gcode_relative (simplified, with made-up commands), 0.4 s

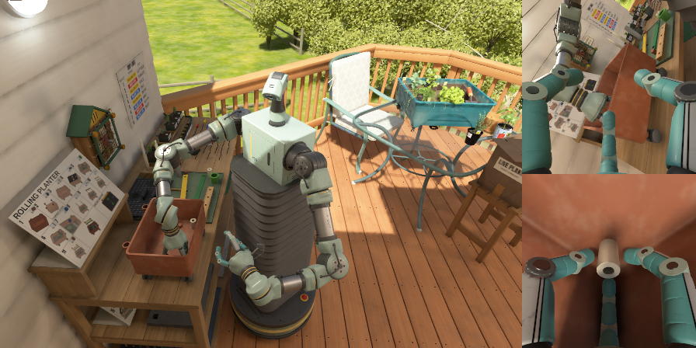R 530 2 926, -1 16 -99, -89 44 8, 41, tips 0 -28 146, 25 14 147, -25 14 146. L 390 156 1076, -11 -99 0, -86 10 -50, 67, tips 0 42 146, 36 -21 147, -36 -21 146. Base. Camera 779 832 1999, -50 -61 -61, -78 62 1

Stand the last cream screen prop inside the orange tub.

T1 G91 G1 X-7.5 Y-16.8 Z58.8 A-0.1 B0.1 C-3.6 S45.8
T2 G91 G1 X0.0 Y0.0 Z0.0 A0.0 B0.0 C0.0 S67.5
